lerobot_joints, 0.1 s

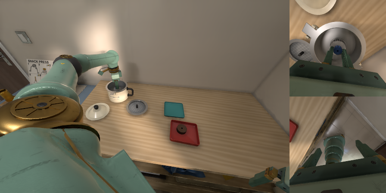R joints 104 41 -103 122 -117 96 -130, 382 -152 189, 0 0 -100, 0 -100 0, 110. L joints 73 76 -84 53 121 -90 160, 390 676 99, -1 0 -100, 39 92 0, 26. Torso joints 383. Base. Head 48 42. Camera 107 62 577, 50 55 -67, 74 -67 0
{"right_j1.pos": 103.8, "right_j2.pos": 41.3, "right_j3.pos": -103.1, "right_j4.pos": 121.9, "right_j5.pos": -117.3, "right_j6.pos": 96.3, "right_j7.pos": -129.5, "right_grip.pos": 100, "left_j1.pos": 73.4, "left_j2.pos": 76.2, "left_j3.pos": -83.8, "left_j4.pos": 53.3, "left_j5.pos": 121.4, "left_j6.pos": -90.0, "left_j7.pos": 160.0, "left_grip.pos": 24, "t1.pos": 383.0, "forward.pos": 0.0, "left.pos": 0.0, "turn_left.pos": 0.0, "pan.pos": 47.9, "tilt.pos": 41.9}

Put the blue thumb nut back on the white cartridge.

{"right_j1.pos": 103.8, "right_j2.pos": 41.1, "right_j3.pos": -103.1, "right_j4.pos": 121.7, "right_j5.pos": -117.3, "right_j6.pos": 96.4, "right_j7.pos": -129.5, "right_grip.pos": 100, "left_j1.pos": 73.0, "left_j2.pos": 75.9, "left_j3.pos": -83.9, "left_j4.pos": 52.7, "left_j5.pos": 121.4, "left_j6.pos": -89.5, "left_j7.pos": 159.5, "left_grip.pos": 13, "t1.pos": 382.9, "forward.pos": 0.0, "left.pos": 0.0, "turn_left.pos": 0.0, "pan.pos": 47.8, "tilt.pos": 41.9}
